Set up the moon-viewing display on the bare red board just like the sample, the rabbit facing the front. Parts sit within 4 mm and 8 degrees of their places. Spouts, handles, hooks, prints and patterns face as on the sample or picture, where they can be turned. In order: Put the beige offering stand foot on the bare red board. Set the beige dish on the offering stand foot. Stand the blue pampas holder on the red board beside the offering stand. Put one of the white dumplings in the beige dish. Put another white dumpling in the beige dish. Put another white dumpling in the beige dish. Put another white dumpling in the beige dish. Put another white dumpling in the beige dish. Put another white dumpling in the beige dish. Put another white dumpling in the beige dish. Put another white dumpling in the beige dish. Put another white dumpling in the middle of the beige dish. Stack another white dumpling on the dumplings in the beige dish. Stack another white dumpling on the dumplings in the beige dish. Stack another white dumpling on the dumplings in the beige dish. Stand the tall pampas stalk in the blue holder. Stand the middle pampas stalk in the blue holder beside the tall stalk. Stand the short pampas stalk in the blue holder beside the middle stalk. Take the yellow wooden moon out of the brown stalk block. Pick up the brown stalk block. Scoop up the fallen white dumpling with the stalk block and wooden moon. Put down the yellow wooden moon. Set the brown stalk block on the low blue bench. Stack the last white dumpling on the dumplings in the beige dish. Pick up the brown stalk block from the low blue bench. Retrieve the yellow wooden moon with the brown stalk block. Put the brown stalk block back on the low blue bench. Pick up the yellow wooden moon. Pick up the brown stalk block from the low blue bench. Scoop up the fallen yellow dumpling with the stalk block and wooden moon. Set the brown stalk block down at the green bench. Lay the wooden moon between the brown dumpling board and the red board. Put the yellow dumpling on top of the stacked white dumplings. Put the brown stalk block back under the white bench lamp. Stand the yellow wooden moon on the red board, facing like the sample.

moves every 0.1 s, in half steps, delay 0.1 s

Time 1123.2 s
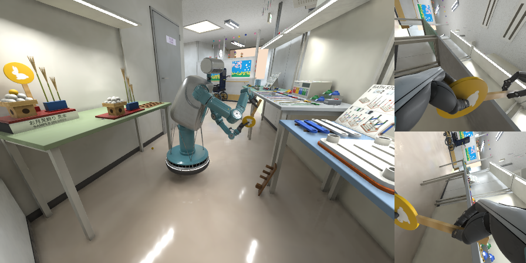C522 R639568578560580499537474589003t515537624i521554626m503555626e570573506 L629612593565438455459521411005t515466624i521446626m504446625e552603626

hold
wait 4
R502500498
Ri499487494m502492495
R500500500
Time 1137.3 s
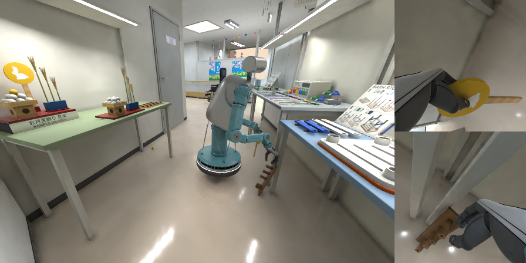C522 R653667500484598507590518459029t515525624i521568625m504568626e569604485 L672668618501586551400500501003t517466625i523448626m504447625e592602635

R557504481
R540512492
R520516502
R507512505
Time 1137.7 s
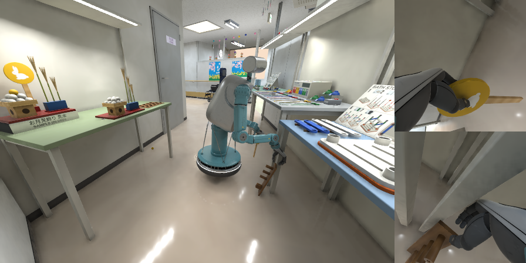C522 R664668497484598507589518459029t515525624i521568625m504568626e580605485 L672668618501586551400500501003t516466625i523448626m504447625e592602635

hold
hold
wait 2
R500500500500502500500
R498500500
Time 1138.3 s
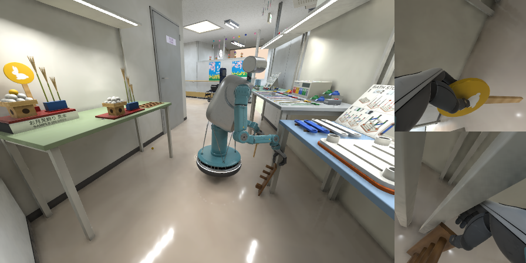C522 R665670497484598507590518459029t515525624i521568625m504568626e581605486 L672668618501586551400500501003t516466625i523448626m504447625e592602635

hold
hold
hold
R498508502
R493516503
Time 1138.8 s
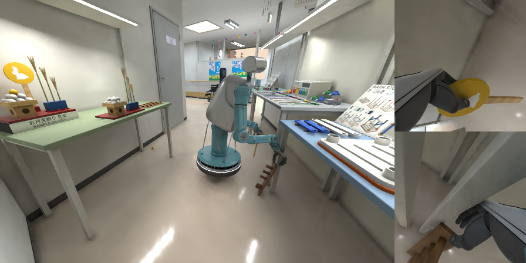C522 R665670497484598507589518458029t515525624i521568625m504568626e581605486 L672668618501586551400500501003t516466625i523448626m504447625e592602635

R491520504
R491522504
R493524505
R491524504e498500498
